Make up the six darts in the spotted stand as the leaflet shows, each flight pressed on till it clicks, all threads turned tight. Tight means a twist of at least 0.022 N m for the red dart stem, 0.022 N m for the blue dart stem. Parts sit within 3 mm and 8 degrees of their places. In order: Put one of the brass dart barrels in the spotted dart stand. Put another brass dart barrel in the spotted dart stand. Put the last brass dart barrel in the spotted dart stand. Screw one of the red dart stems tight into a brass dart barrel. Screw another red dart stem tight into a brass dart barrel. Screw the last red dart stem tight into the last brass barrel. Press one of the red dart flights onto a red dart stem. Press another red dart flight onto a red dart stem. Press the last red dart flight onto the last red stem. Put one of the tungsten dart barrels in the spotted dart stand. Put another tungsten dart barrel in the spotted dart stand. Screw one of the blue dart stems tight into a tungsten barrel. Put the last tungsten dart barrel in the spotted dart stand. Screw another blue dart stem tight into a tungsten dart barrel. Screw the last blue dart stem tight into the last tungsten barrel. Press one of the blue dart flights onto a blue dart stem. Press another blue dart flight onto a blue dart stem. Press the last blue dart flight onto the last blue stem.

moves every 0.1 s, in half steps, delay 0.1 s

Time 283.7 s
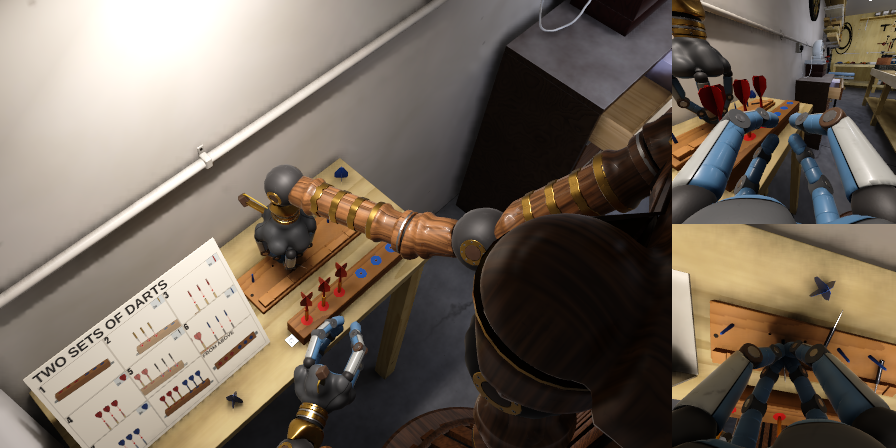C557 R483844450498600501597502524000t500491679i511500680m500510679r489501680e573745400 L517834399534500594567429476028t500524678i524500679m500476679r476500679e565766301

R507472505t500510494i483500490m500485491r515499491
R509476508t500503498i493500496m501495497r505500497
R509482508
R507490505i493501496
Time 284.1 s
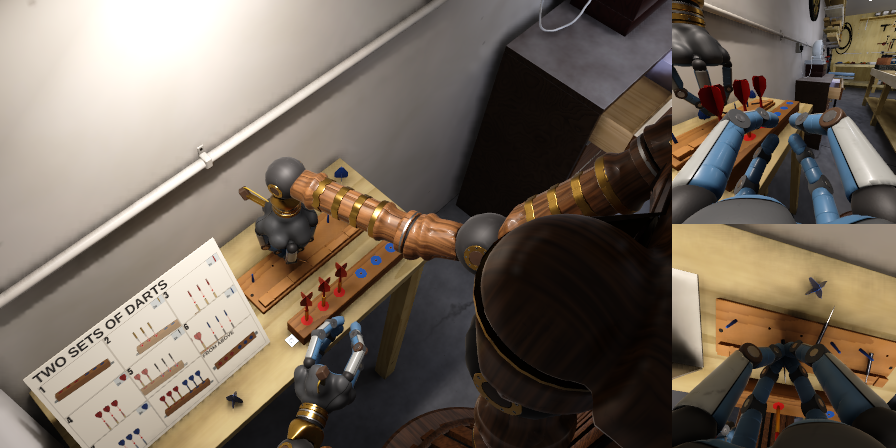C557 R484839451498600501597502523001t500490679i511500681m500511680r489501680e574746399 L517834399534500594567429475028t500524678i524500679m500476679r476500679e565766301

hold
Ri493501496m502495497r505499497
Rt500503498
hold
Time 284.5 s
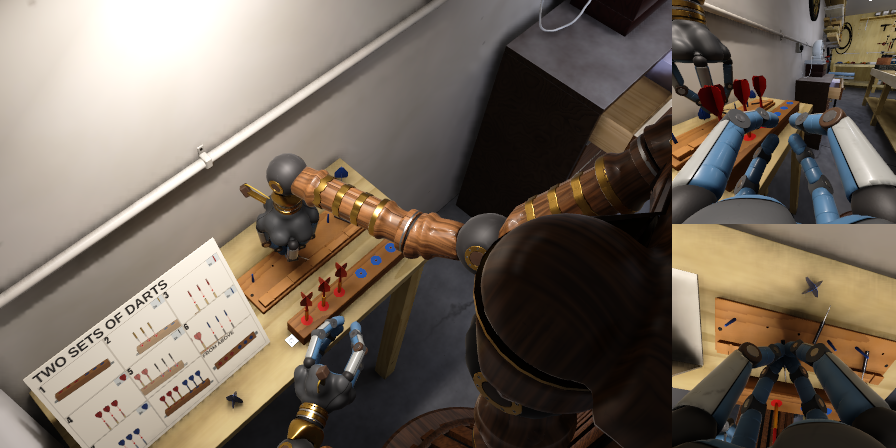C557 R484838451498600501597502524001t500490679i512501681m500511679r488501680e574746399 L517834399534500594567429476028t500524678i524500679m500476679r476500679e565766301

Ri493501496
Rt500503498m502495497
hold
Rr504499497
